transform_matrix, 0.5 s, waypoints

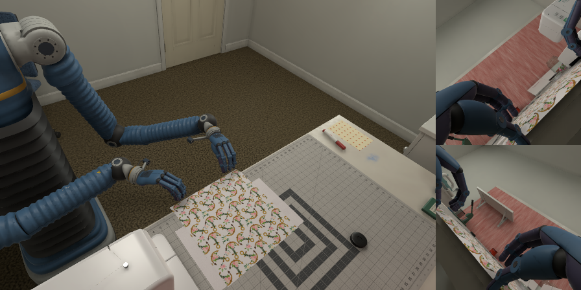R 589 431 12, 71 39 -59, 49 33 81, 36, tips 15 16 144, 23 67 142, 6 67 142, -10 68 137. L 588 647 15, 78 -19 -59, -58 13 -80, 36, tips 15 -16 145, 23 -67 142, 6 -66 142, -10 -68 137. Camera 1075 166 827, -53 47 -71, 61 79 7
right matrix: -0.507 0.486 0.712 0.589 0.861 0.330 0.387 0.431 -0.046 0.809 -0.586 0.012; gripper: 0.036; thumb: 0.015 0.016 0.144; index: 0.023 0.067 0.142; middle: 0.006 0.067 0.142; ring: -0.010 0.068 0.137
left matrix: -0.233 -0.579 0.781 0.588 -0.972 0.135 -0.190 0.647 0.005 -0.804 -0.595 0.015; gripper: 0.036; thumb: 0.015 -0.016 0.145; index: 0.023 -0.067 0.142; middle: 0.006 -0.066 0.142; ring: -0.010 -0.068 0.137

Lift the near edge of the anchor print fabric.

right matrix: -0.507 0.488 0.710 0.608 0.860 0.333 0.386 0.432 -0.049 0.807 -0.589 0.003; gripper: 0.026; thumb: 0.015 0.022 0.144; index: 0.023 0.064 0.142; middle: 0.006 0.062 0.142; ring: -0.010 0.062 0.137
left matrix: -0.234 -0.579 0.781 0.607 -0.972 0.135 -0.191 0.648 0.005 -0.804 -0.594 0.004; gripper: 0.026; thumb: 0.015 -0.020 0.145; index: 0.023 -0.061 0.142; middle: 0.006 -0.062 0.142; ring: -0.010 -0.062 0.137
